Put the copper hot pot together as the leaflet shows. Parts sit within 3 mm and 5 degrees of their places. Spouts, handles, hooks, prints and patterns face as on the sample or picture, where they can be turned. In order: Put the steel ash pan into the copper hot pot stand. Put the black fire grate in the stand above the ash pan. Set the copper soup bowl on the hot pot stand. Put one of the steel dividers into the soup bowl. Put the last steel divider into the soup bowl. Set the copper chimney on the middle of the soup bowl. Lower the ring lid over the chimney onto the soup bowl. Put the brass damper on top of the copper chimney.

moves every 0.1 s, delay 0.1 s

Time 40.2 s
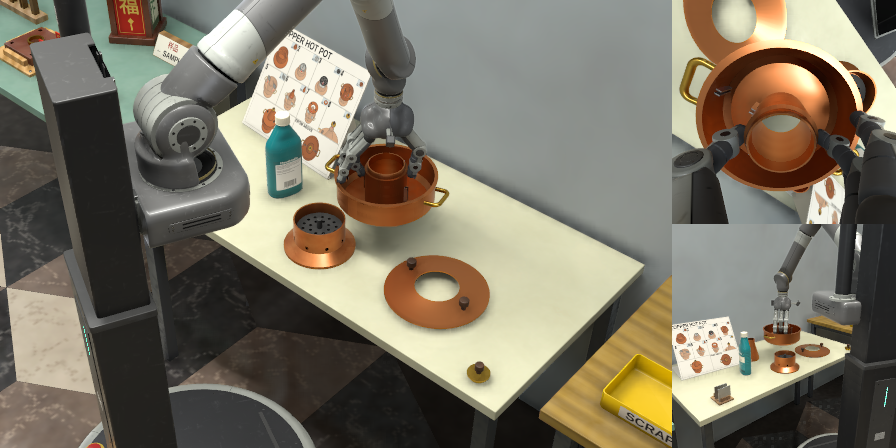C540 R521838698499600501400499502087t500440676i530594676m500550678r470595676e495688649

R452492490500498500500
R456494490500498501500
R461496490
R466498492499499501500
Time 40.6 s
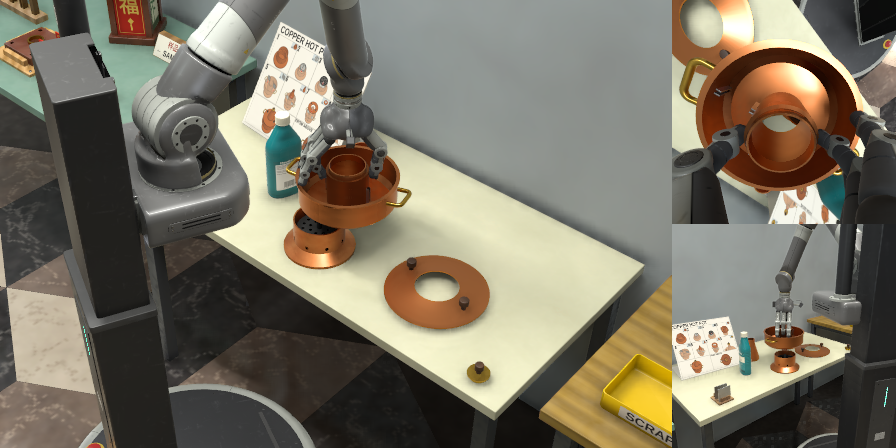C540 R500836693499600501400499499087t500440676i530594676m500550678r470595677e485679651

R471500494
R478504496500499500500
R485507497
R492507498
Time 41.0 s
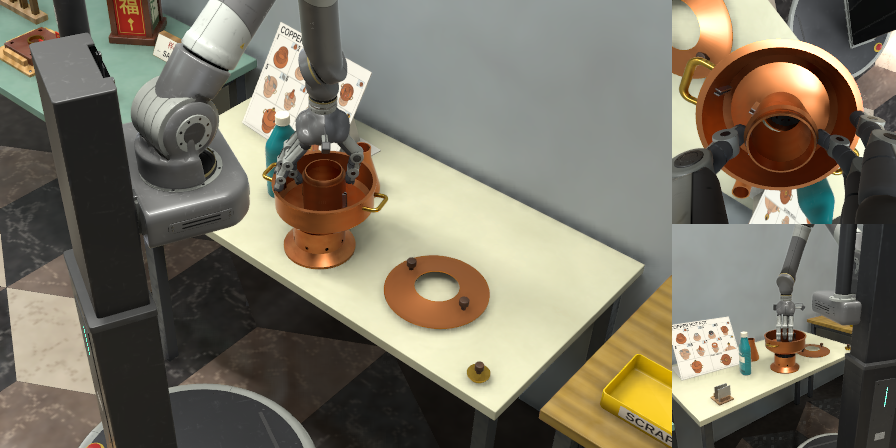C540 R489838691499600500400499497087t500440676i530594676m500550678r470595677e480677655

R497506499
R500502499
hold
R500497500
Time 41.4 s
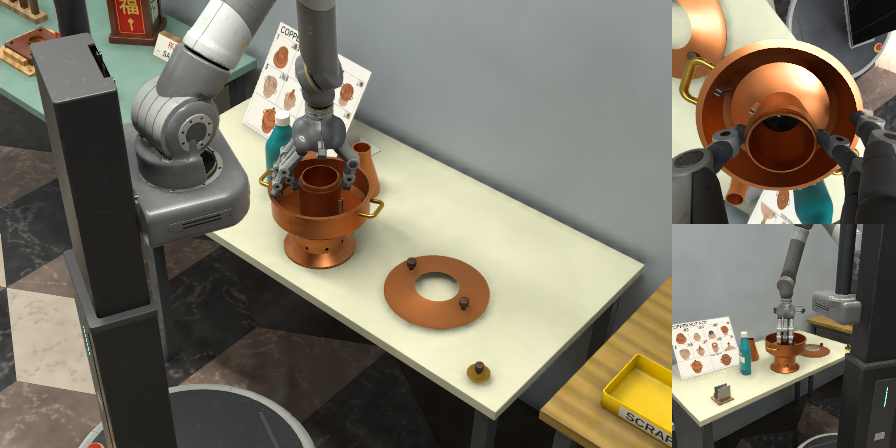C540 R488841690499600500400499497087t500440676i530594676m500550678r470595677e479679658

hold
hold
R499501500501500501500
R498504500
R498506500
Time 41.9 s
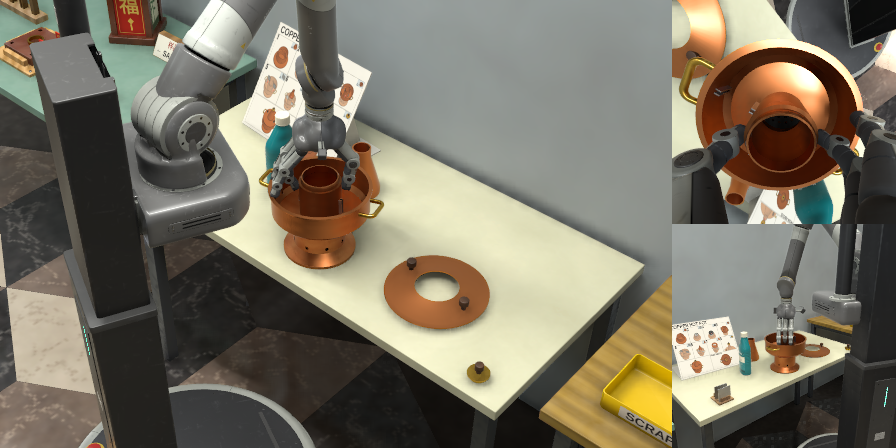C540 R487841690498600501400498497087t500440676i530594676m500550678r470595677e480679658

R499506501
R500505500500501500500
R500503499
R500501499
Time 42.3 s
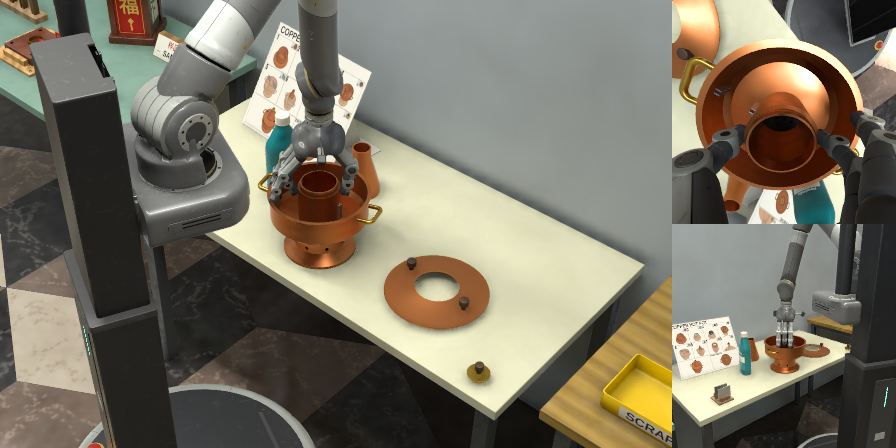C540 R487845691497600501400497498087t500440676i530594676m500550678r470595677e482682660

hold
hold
R500500500t500512500m500482498
R500499500t500499500m500499500
Rt500498500m500501500
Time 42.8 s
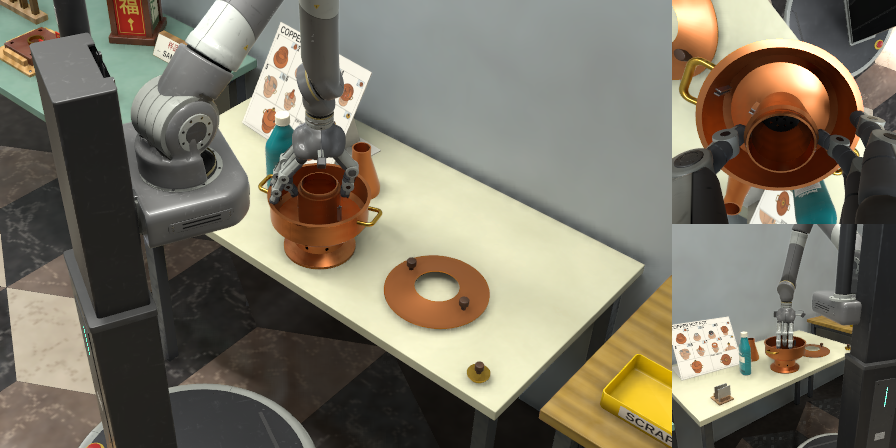C540 R487846691497600501400497498087t500440676i530594676m500551678r470595677e482683661

Rt500498500m500503500
Rt500497501m500503500
Rt500496501i500502499m500504500r500502499
R500496500t500496500i500506498m500505500r500506497
R500491500t500493499i500530481m500496500r500530480
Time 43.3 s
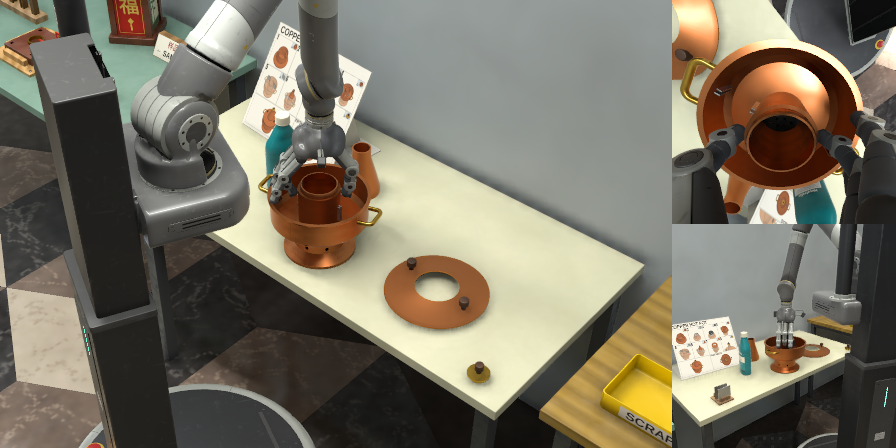C540 R487846691497600501400497498097t500435677i530595675m500555678r470595676e482682661

R499482500t500502499m500489500
R497474501t500502499e491481482
R488472508501498501500m500488500e485480485
R477474516501497501500t500502500m500488500e482483492
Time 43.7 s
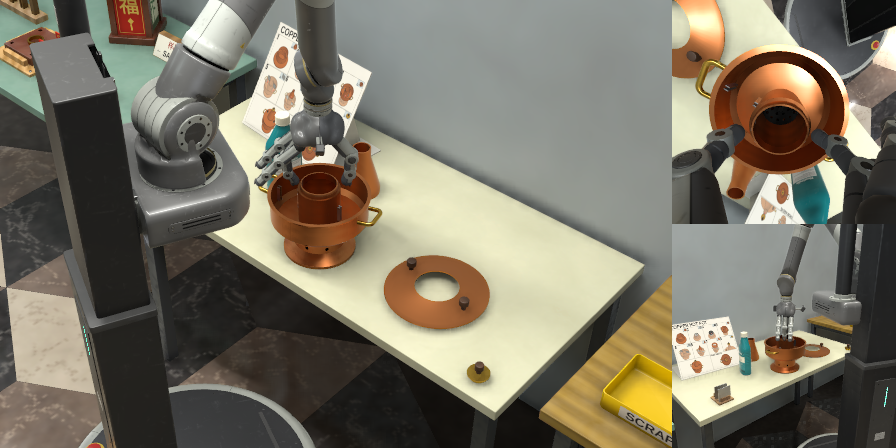C540 R486836691498600501400498498089t500435676i530623658m500547678r470623658e479677655

R468481523502495501500t500506500m500488500
R462488528504493501500t500511500m500487500
R459494530506491501500t500514500m500487500
R458497530507489502500t500513500m500487500
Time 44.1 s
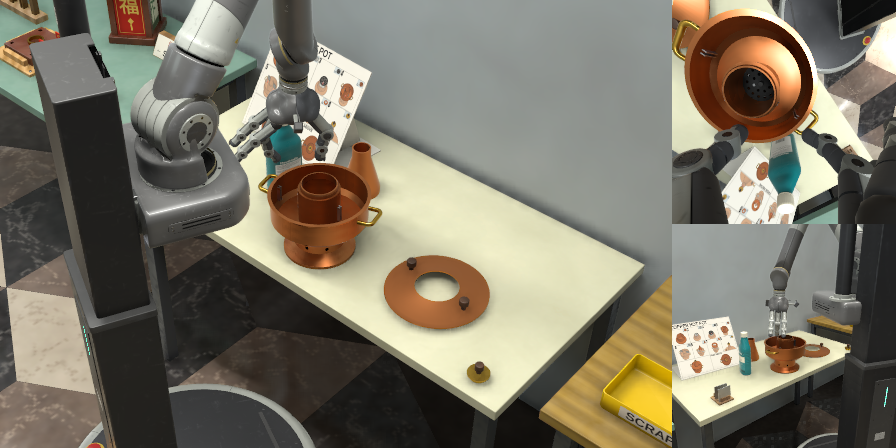C540 R471829702496600506401497489068t500441676i530624657m500533679r470624657e471671655

R458499530507489503500t500511500m500487500
R459500530507489503500t500512500m500488500
R459502530507488503500t500512500m500494500
R459503530506488503500t500512500m500495500
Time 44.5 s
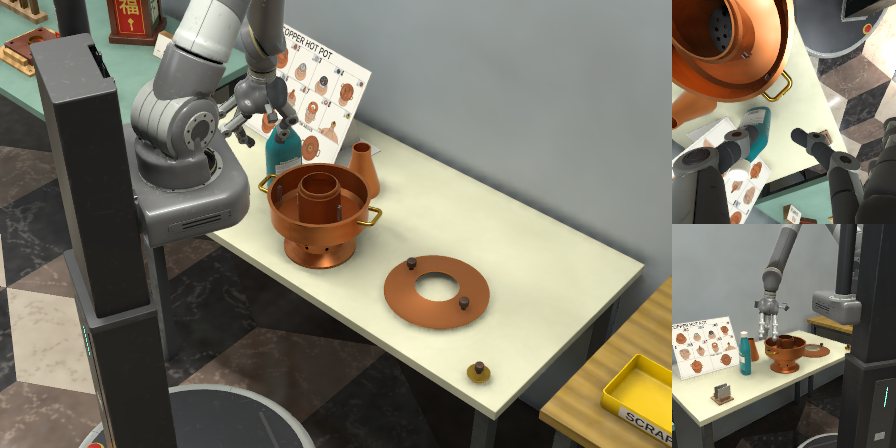C540 R452829716491598515404496471040t500455676i530624657m500518679r470624657e466672661

R459504530506488504500t500512499m500498499
R459505530507489504500t500513499
R460507529507489505500t500513500
R460509529506488505500t500512500
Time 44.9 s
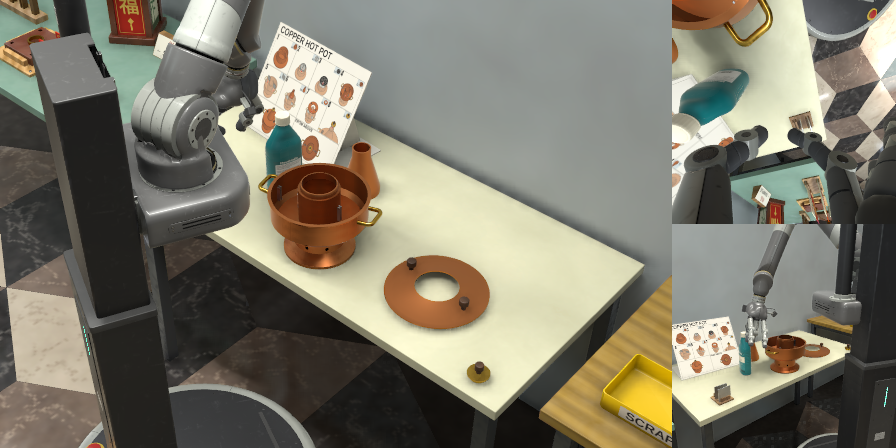C540 R433831729483596521411494454024t500468676i530624657m500515678r470624657e464677669

R461512529506488505500t500511500
R461516529507489506500t500501499m500497499r500500501
R463521527507489506500t500506498i500496504m500488496r500496503
R467526525506489506500t500502500i500501500m500501500r500500501
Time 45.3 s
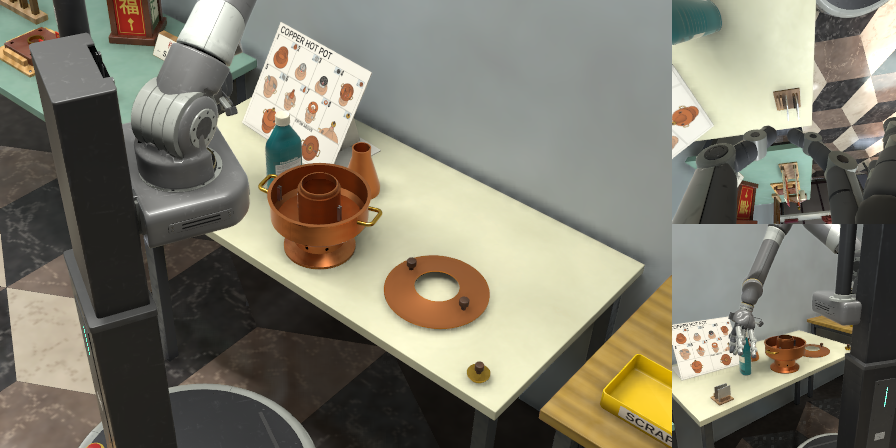C540 R415837742471592526422492438013t500477675i530624657m500514677r470625657e465688679

R472533522505491506500t500506499i500498502m500494498r500498502
R477537518504493505500t500500501i500501499m500506502r500503498
R485537511503496503500i500501499m500502501r500501499
R493533506502498501500t500504499i500501499m500496499r500497502
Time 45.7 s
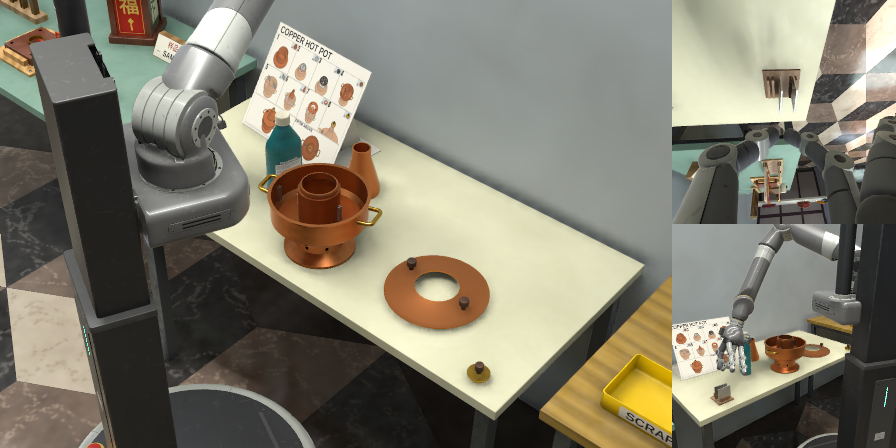C540 R403852752460588527431491428006t500481675i530621660m500511676r470624657e468707691

R498524502t500502501i500503497m500503501r500500499
R500515500t500502500m500499500r500501500
R501508500t500500501i500505496m500505502r500503498
hold
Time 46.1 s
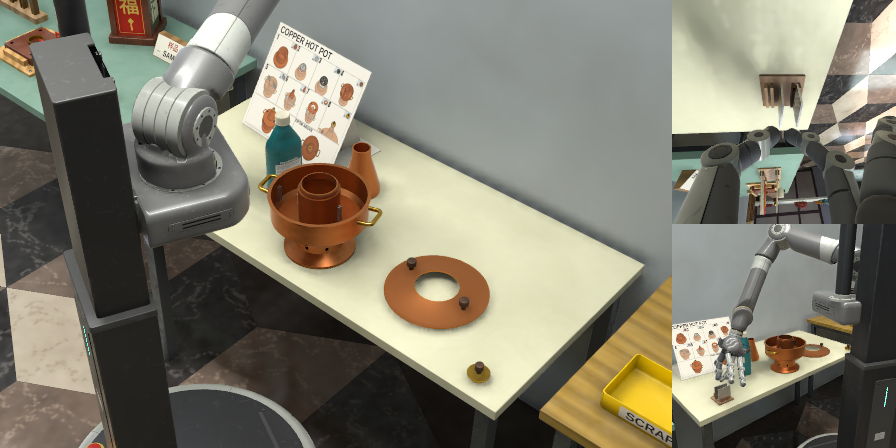C540 R402861752460587527432491427006t500483675i530621661m500512677r470624657e467717695

Rm500503501
Ri500501499
R500500499499500501500
R501504500498500503500
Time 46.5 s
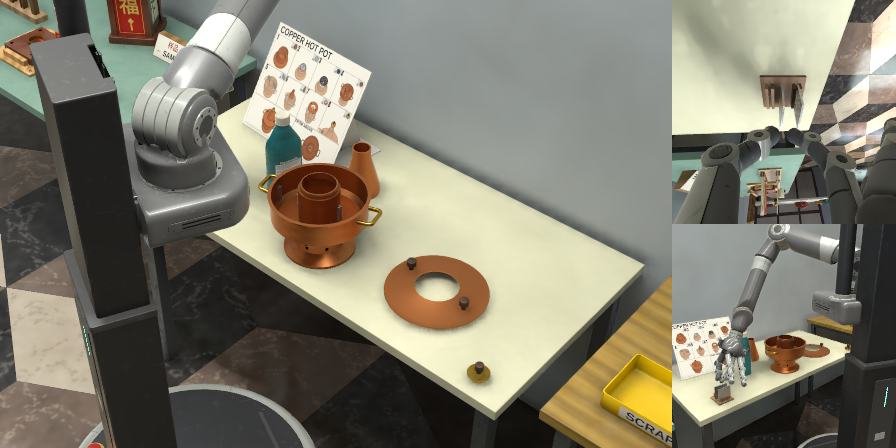C540 R402861753460587527432491427009t500482676i530625657m500514678r470625657e466718696

R504509501497500504500
R503512501497500504500
R501512501498501503500
R500511500499500501500
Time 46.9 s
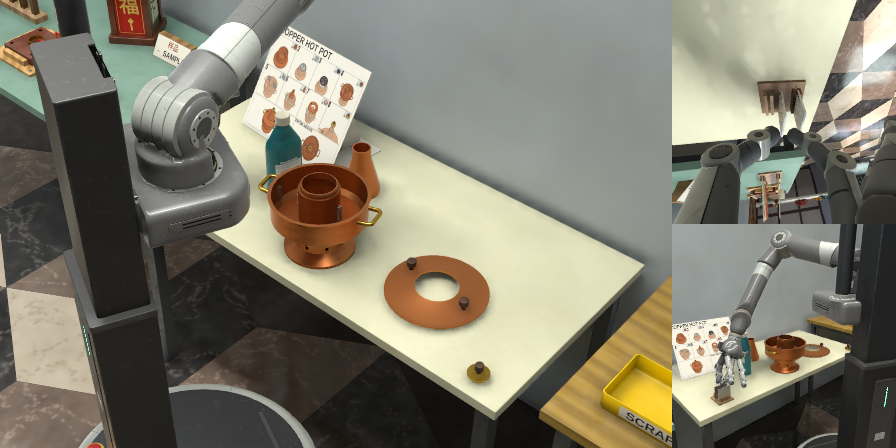C540 R403866753455586523432485428009t500482676i530625657m500515678r470625657e475726694

R501508501
R501504500
hold
Re505505498
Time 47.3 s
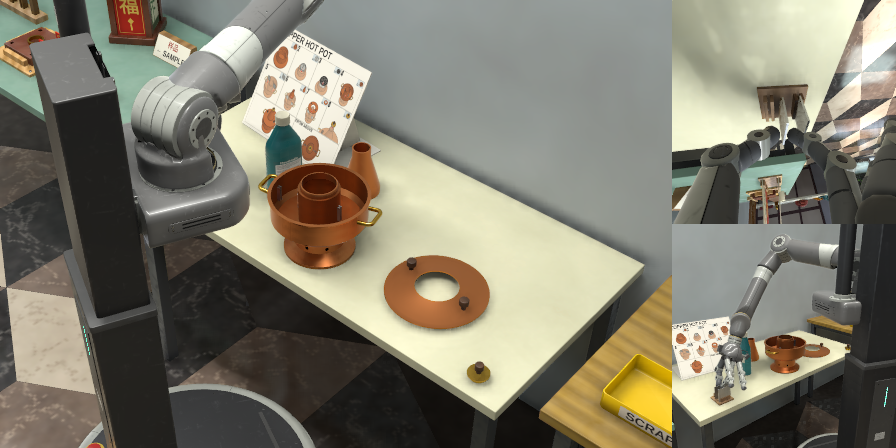C540 R403868753455586523433484428009t500482676i530625657m500515678r470625657e477731694

hold
Re508506496
Re510509495
Re510510495
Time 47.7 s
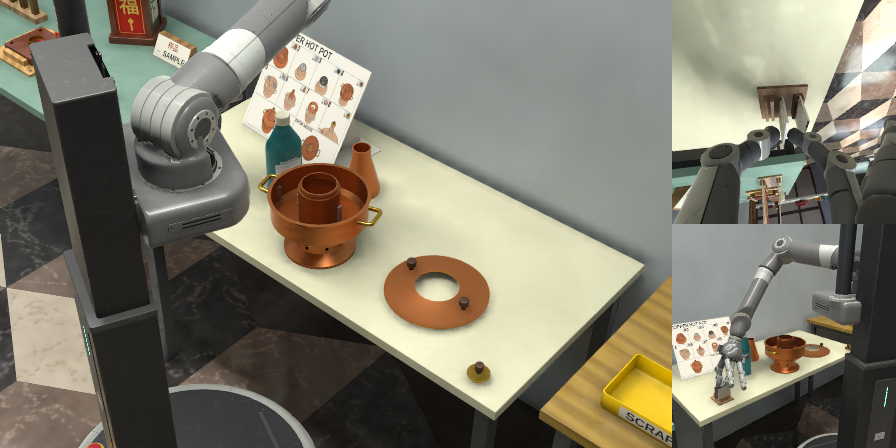C540 R403868753455586523433484428009t500482676i530625657m500515678r470625657e479733693

Re511510494
R500501500t500504500m500495500e511512494
R501503501t500505500e506510497
R501504501t500505500m500495500e502505499
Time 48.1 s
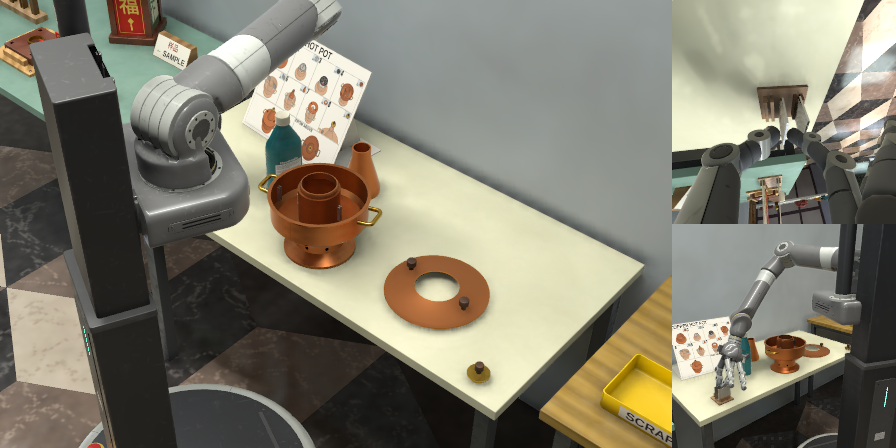C540 R403869753455586523433484428006t500484676i530625657m500513678r470625657e484738690

R500503500t500505500m500495500e499503501
R500501500t500501500m500498499e500500500
Rt500507497i500497503m500488494r500498502e500500500
Rt500513493i500493506m500477488r500494505
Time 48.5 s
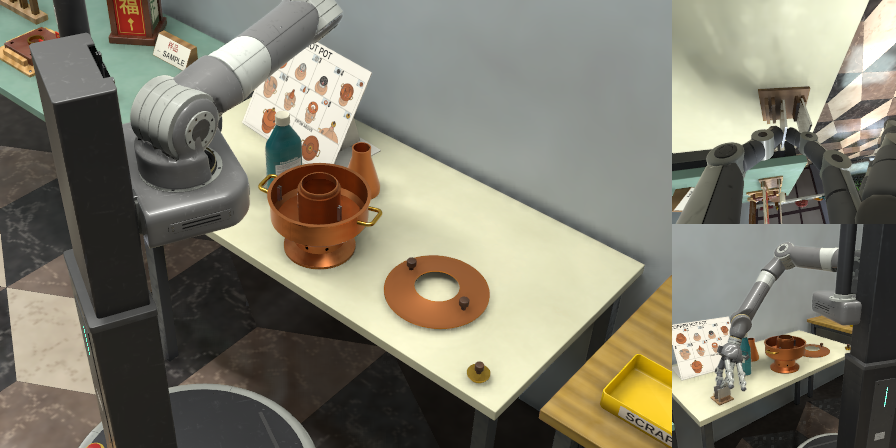C540 R403870753455586523433484428000t500487676i530625657m500510679r470625657e484739690

Rt500518491i500493506m500472484r500491508
Ri500492506r500492507
R500496500i500492506m500472485r500492506
R500492500i500492506r500492506
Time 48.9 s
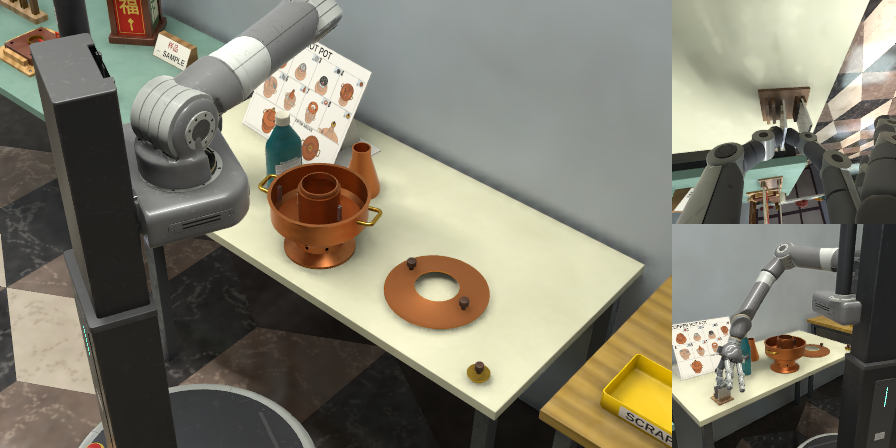C540 R403870753455586523433484428000t500488675i530616664m500509677r470617664e484739690

R500485500i500492505r500494504
R501478499500501500500i500492505r500498501
R507472493499504499500i500492505
R514469488498508497500i500492505r500502499
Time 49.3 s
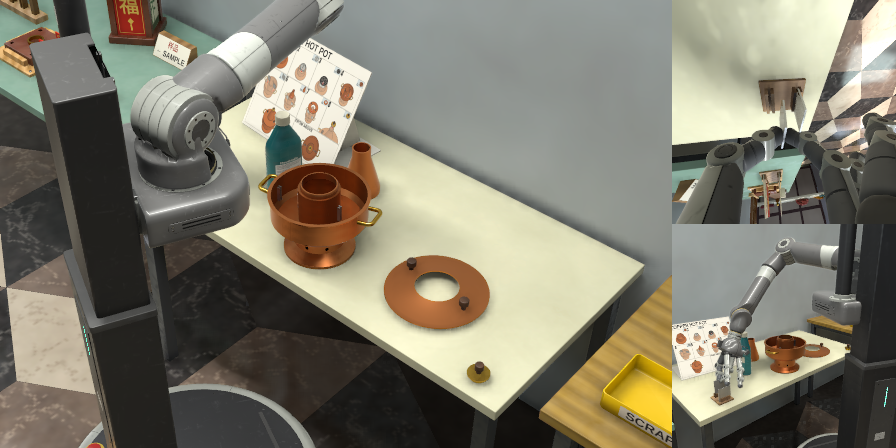C540 R404862753456586524431484429000t500488675i530607670m500508677r470605672e485734689

R514476487498510496500
R511485488497512496500
R510490490496513496500
R510489490496512496500
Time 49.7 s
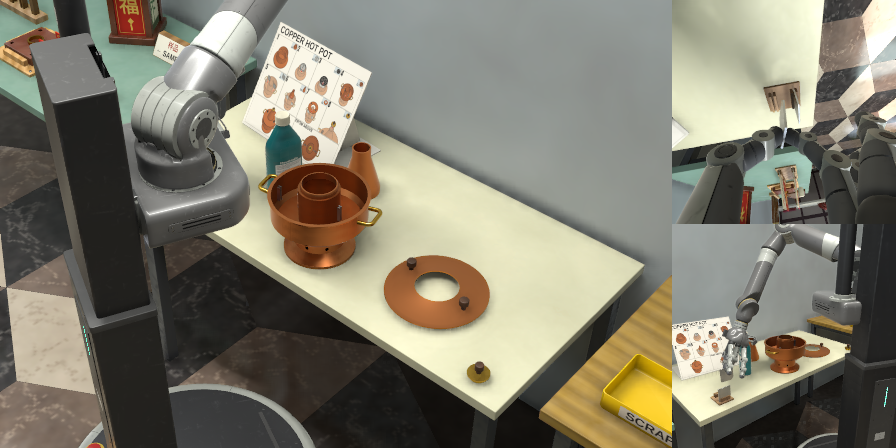C540 R410853748465589527420486442000t500488675i530600675m500508677r470606671e474710689

R511488489496515495500
R513487489495520494500
R513485489494523494500
R516485487493526494500
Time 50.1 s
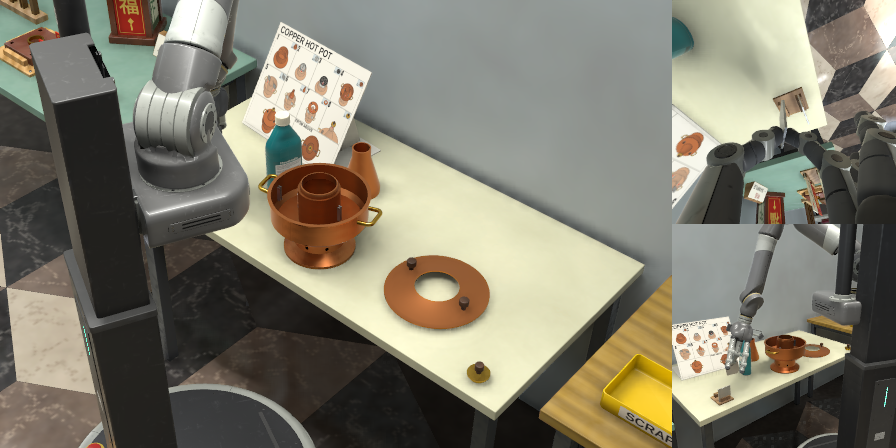C540 R415847743478593529407489466000t500488675i530600675m500508677r470607671e448692690

R519485485491529495500
R518484484491530496500
R519485483492531497500
R520485482494531499500
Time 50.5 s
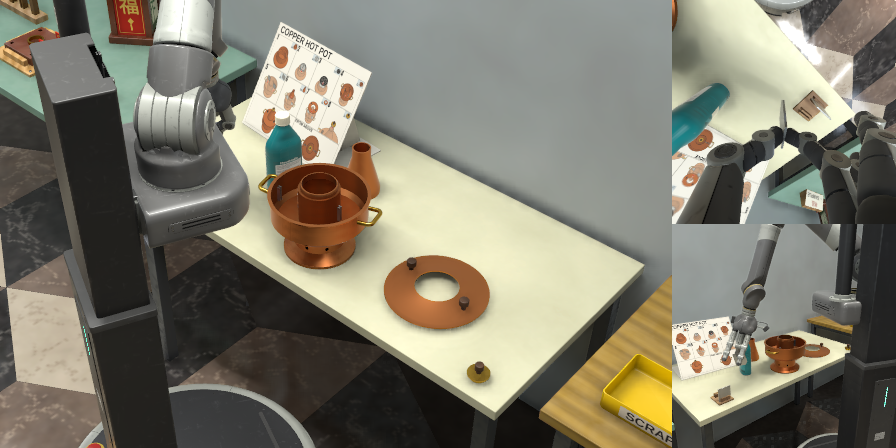C540 R424840736496597523401493511000t500488675i530600675m500508677r470607671e437683684

R520485483495531500500e498486487
R520485483496531500500e497486487
R521485483498531499500e492487486
R521486482500531499500
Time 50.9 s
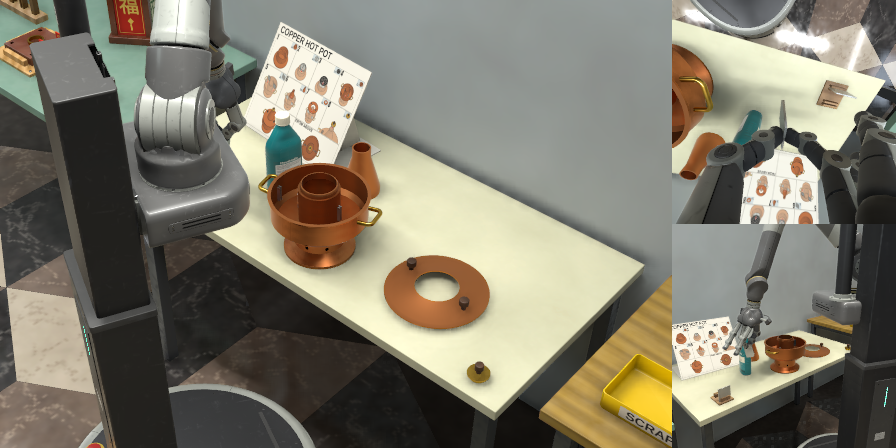C540 R433833729505598516418495557000t500488675i530600675m500508677r470607671e434676678

R521486482501532498500
R521486483502531497500
R520487483503531495500
R520488483503531493500
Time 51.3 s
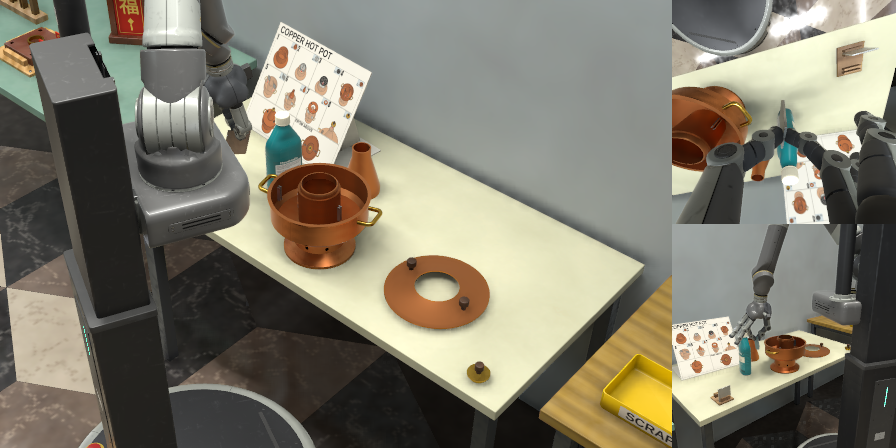C540 R443827721516598514454494589000t500488675i530600675m500508677r470607671e427670671

R520489483503530492500
R520489483502530491500
R521491483501530490500
R522493483500529489500
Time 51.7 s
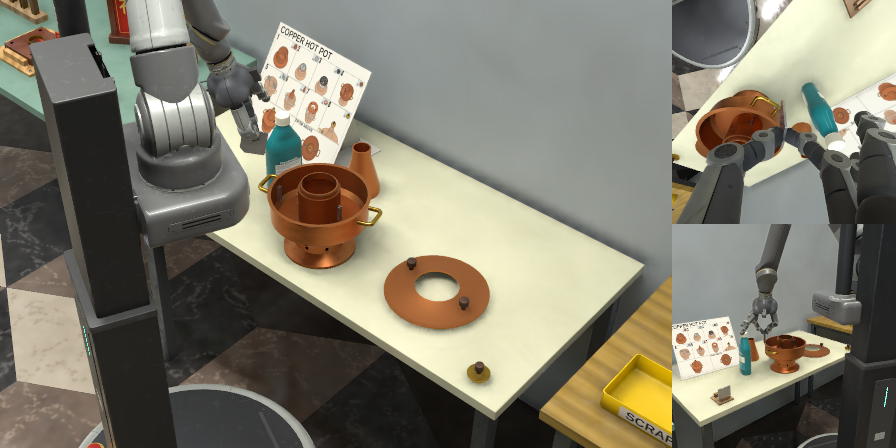C540 R453822713532595507500493600000t500488675i530600675m500508677r470607671e412669667

R524496482499527489500
R525503481498522490500
R523511482498517493500
R516518488498511496500
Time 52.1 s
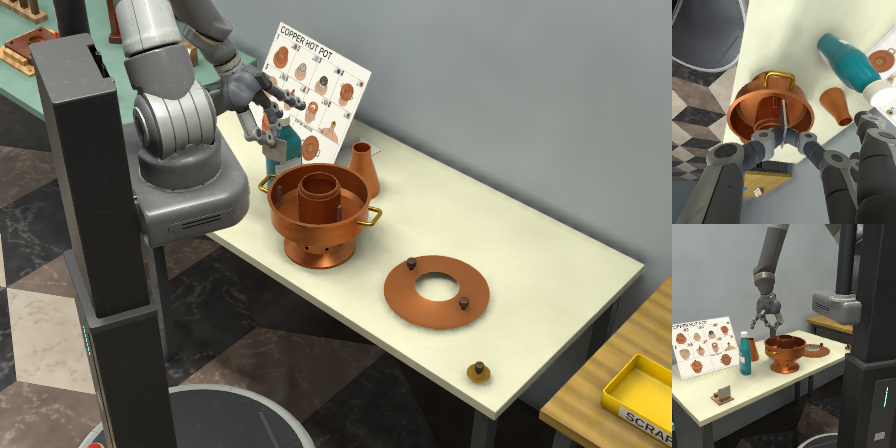C540 R463822704545589491536491593000t500488675i530600675m500508677r470607671e402674670

R509521494499505498500
R504518497
R501512498500500499500
R501506499
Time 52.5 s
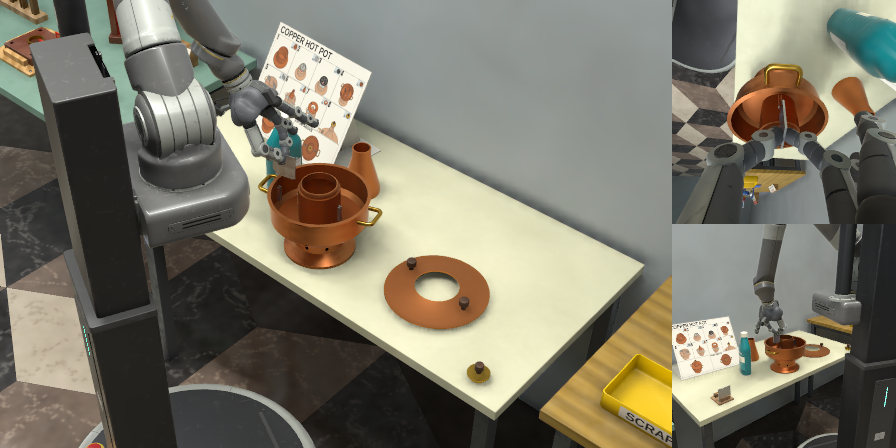C540 R467830701546587486543491590000t500488675i530600675m500508677r470607671e401682678

hold
hold
hold
R503503499500499500500
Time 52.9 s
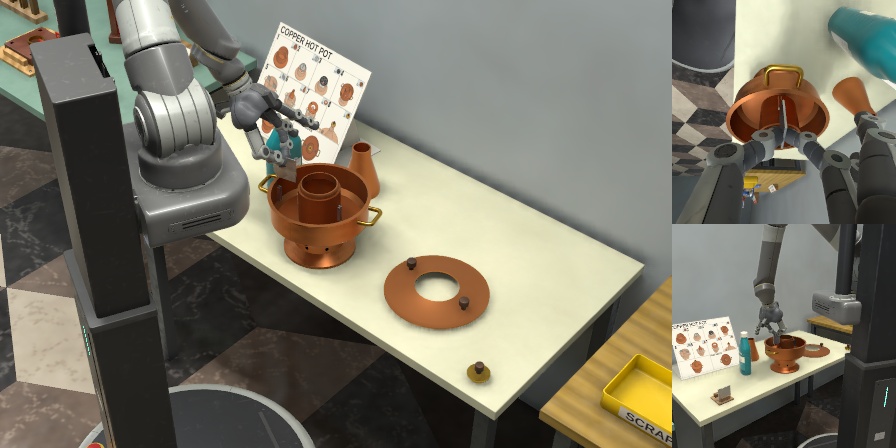C540 R467831701547587486543491590000t500488675i530600675m500508677r470607671e400683680

R506507498
R506510498501499500500
R504511499
R502511499
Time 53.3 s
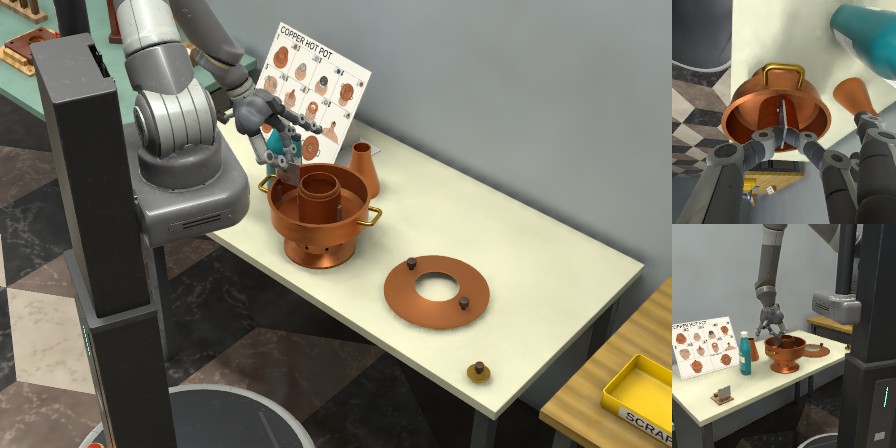C540 R469834700547587487542491590000t500488675i530600675m500508677r470607671e400686682

R500510500
hold
hold
R500500500
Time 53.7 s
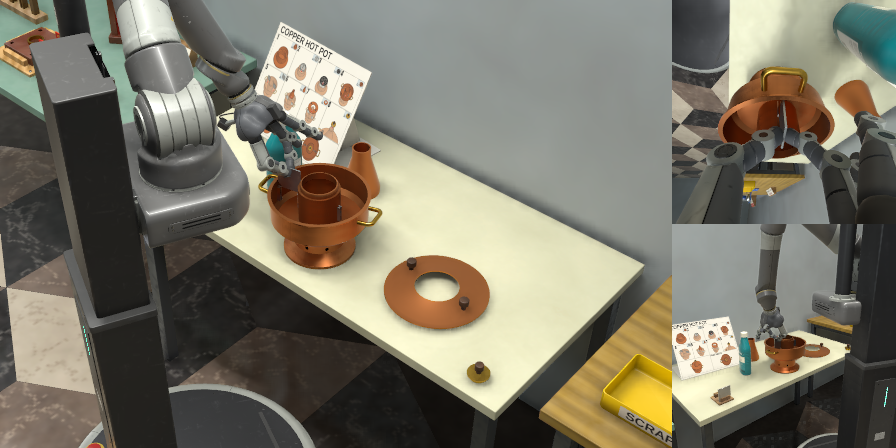C540 R470838700547587487542490590000t500488675i530600675m500508677r470607671e399689685

hold
hold
R500501500
R500502499
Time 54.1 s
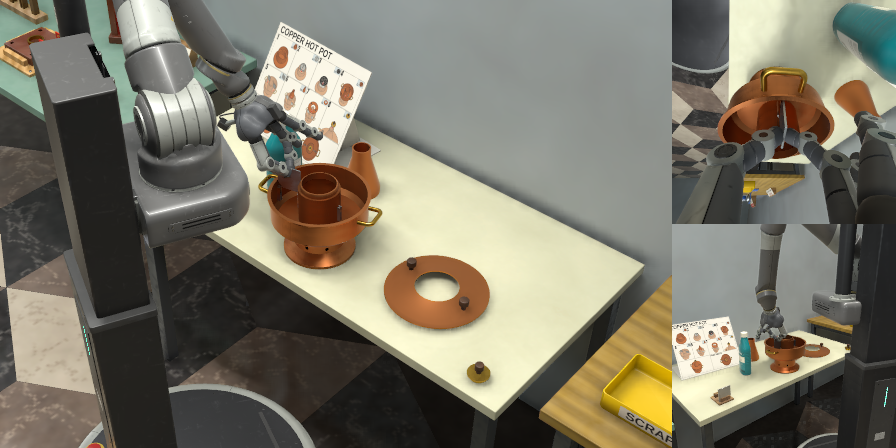C540 R470838700547587488542490590000t500488675i530600675m500508677r470607671e400689685

R500504500
R500505500
hold
R501504499
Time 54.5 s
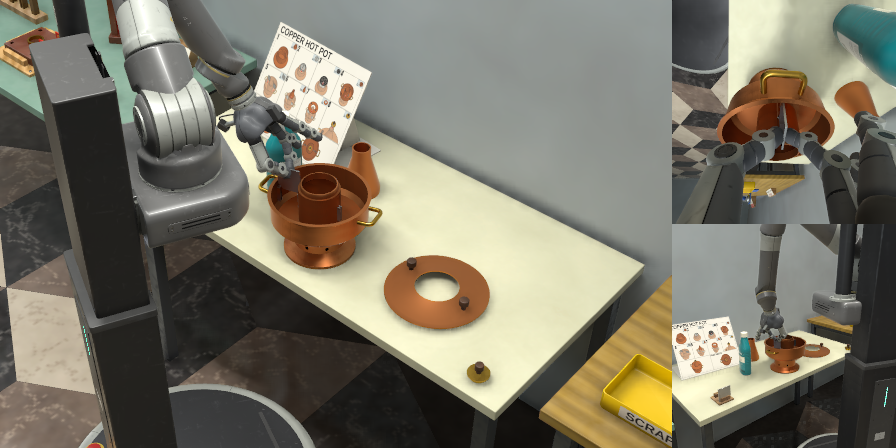C540 R469839701547587488542490590000t500489675i530600675m500509677r470607671e399690685

hold
hold
R502500498
R502496498
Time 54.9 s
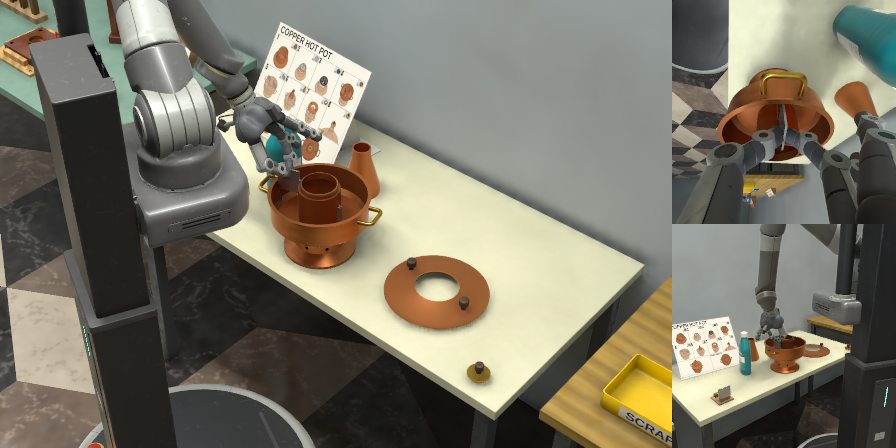C540 R469839701547587488542490590000t500489675i530600675m500509677r470607671e399690685

R501493499
R500492500
R500495500
hold
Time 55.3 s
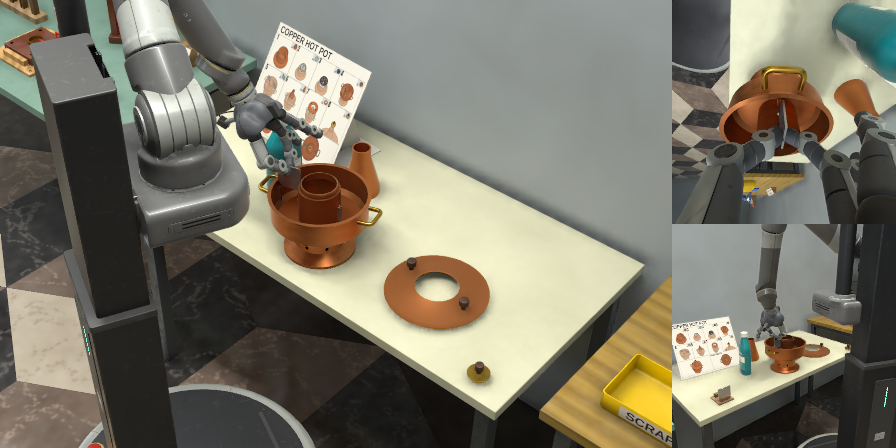C540 R470836700547587488542490590000t500489675i530600675m500508677r470607671e400688684

hold
R500502500
R500505500
R500504500
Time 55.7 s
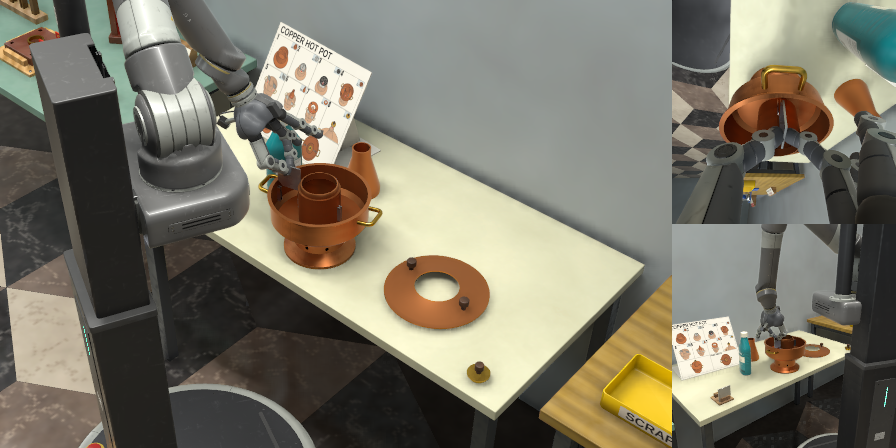C540 R470837700547587488542490590000t500489675i530600675m500508677r470607671e400688684

R500501500501500500500
R500500500
hold
hold
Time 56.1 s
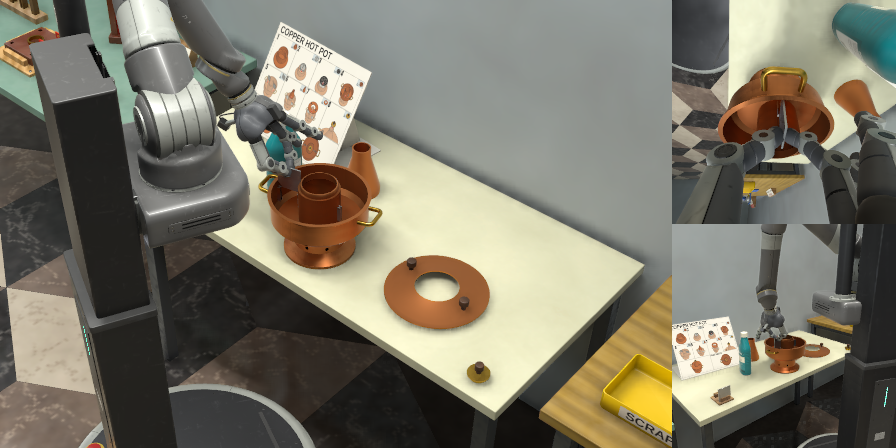C540 R470838700547587488542490590000t500489675i530600675m500508677r470607671e399689684

R500501500
R500503500
R500505500
R500505500
R500504499
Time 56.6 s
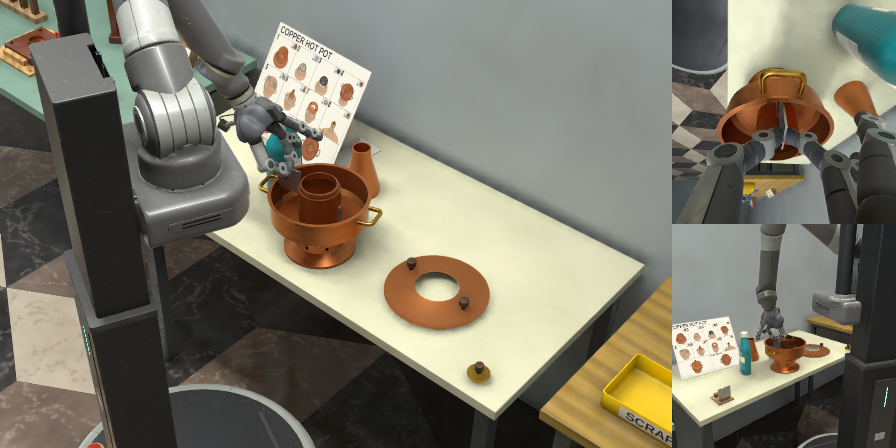C540 R469839701547587488542490590000t500489675i530600675m500509677r470607671e399690685

hold
hold
R502500498
R502496498
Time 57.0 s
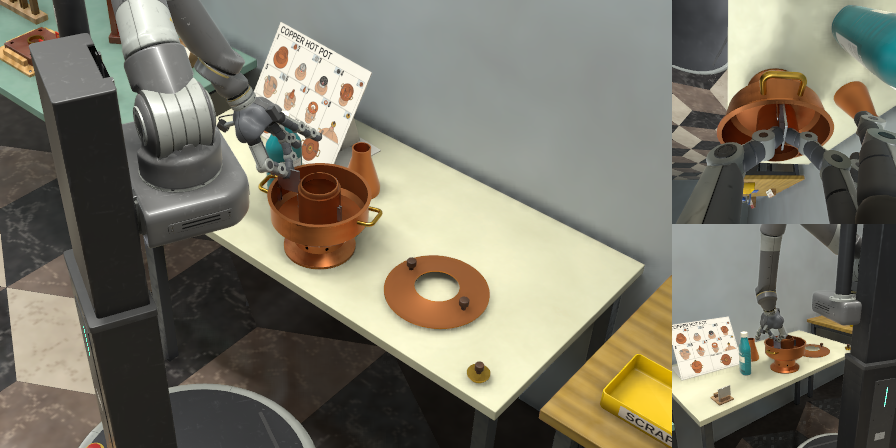C540 R469839701547587488542489590000t500489675i530600675m500509677r470607671e399690685

R501493499
R500491500
hold
hold
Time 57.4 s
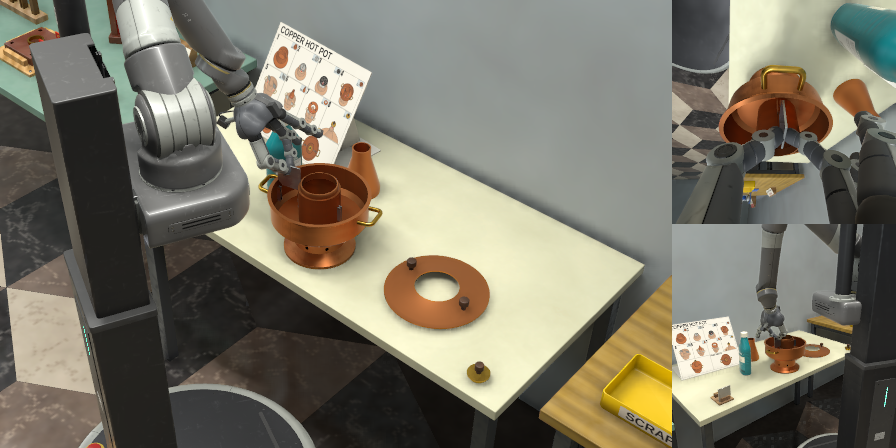C540 R470836700547588488542490590000t500489675i530600675m500508677r470607671e399688683

hold
hold
R500503499
R500506499
R500504500
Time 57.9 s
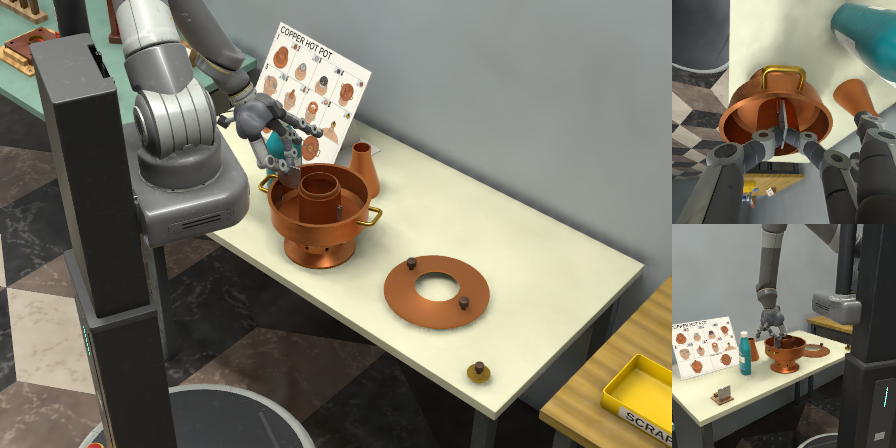C540 R470837700547587488542490590000t500489675i530600675m500508677r470607671e399688684

hold
hold
R500501500
R500503501
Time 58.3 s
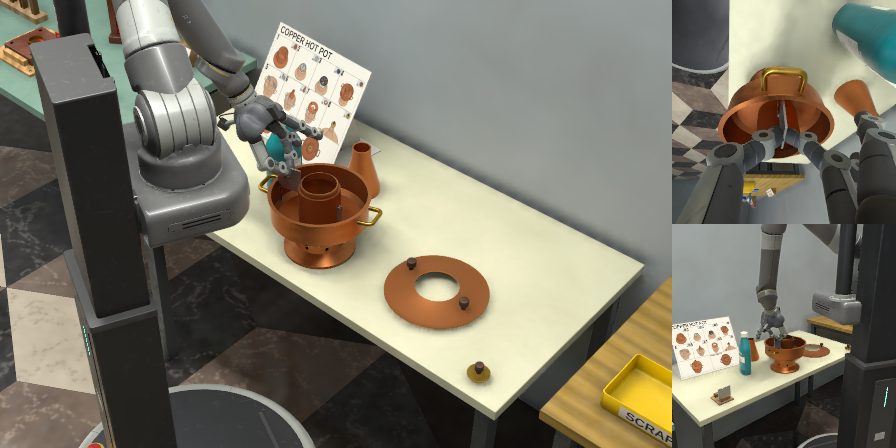C540 R470838700547587488542490590000t500489675i530600675m500508677r470607671e399689684

R500505501
R500505500
hold
hold
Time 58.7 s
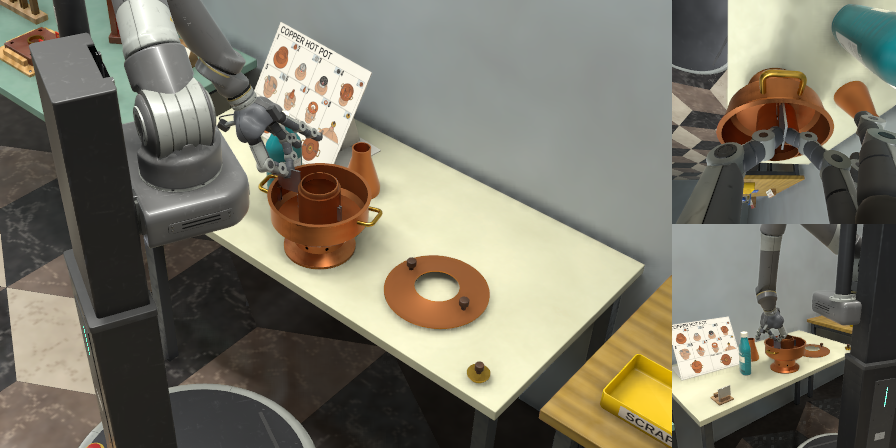C540 R469839701547587488542489590000t500489675i530600675m500509677r470607671e399690685

hold
R501500498
R501496498
R501493499
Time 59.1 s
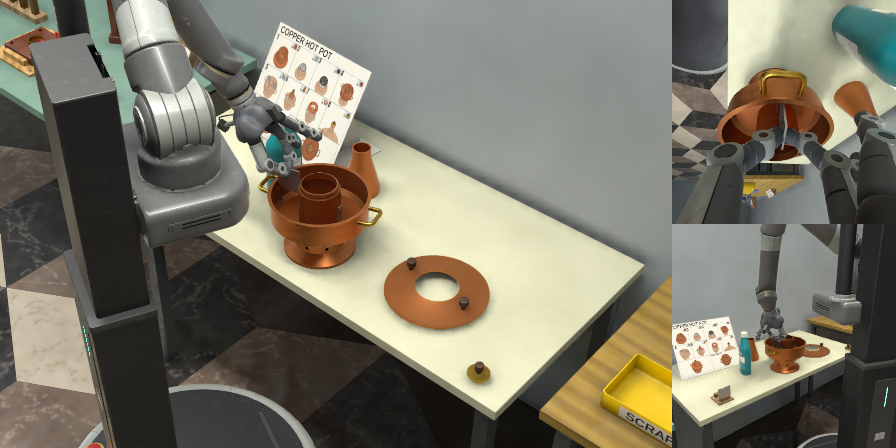C540 R469839700547587488542490590000t500489675i530600675m500509677r470607671e399690685

R501491500
R500494500
hold
hold
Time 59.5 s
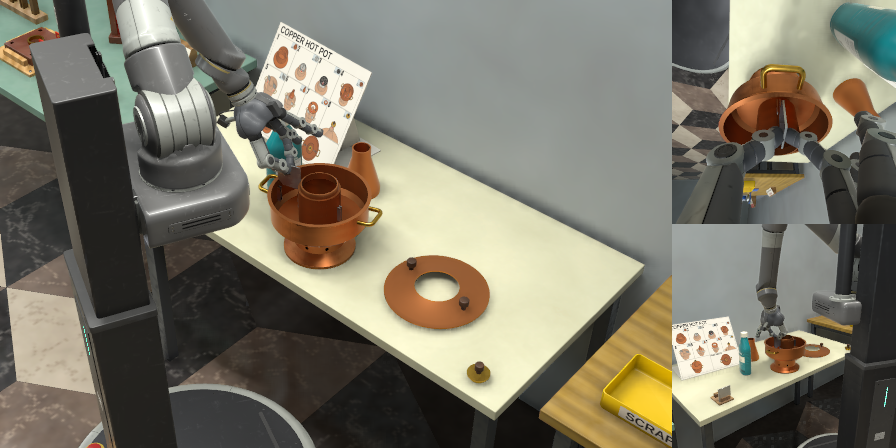C540 R470836700547588488542490590000t500489675i530600675m500508677r470607671e399687683

R500504500500500499500
R500508500
R499506500
R500502500
